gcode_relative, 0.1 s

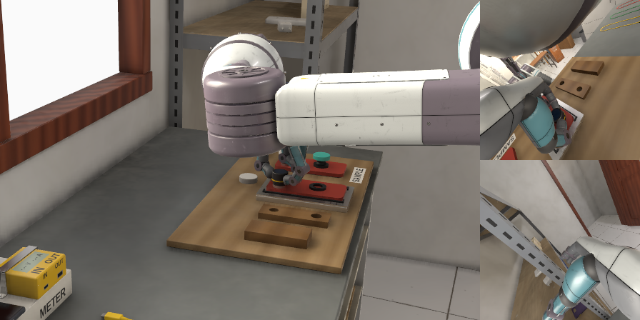R 467 -582 415, 65 -65 -39, -73 -67 -10, 119, tips 21 -14 152, 30 130 154, 6 130 155. L 523 -181 49, 0 0 -100, 76 -64 1, 13, tips 28 -34 133, 26 -80 135, 9 -55 79. Camera 486 1124 535, 9 -94 -32, -99 -11 4

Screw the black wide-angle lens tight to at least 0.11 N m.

T1 G91 G1 X0.0 Y0.1 Z0.0
T2 G91 G1 X0.0 Y0.1 Z0.0 A0.0 B0.0 C0.0 S11.9
T2 M100 (thumb) 2.9 9.0 3.1
T2 M100 (index) -2.0 -10.0 6.0
T2 M100 (middle) 0.0 1.8 -0.1
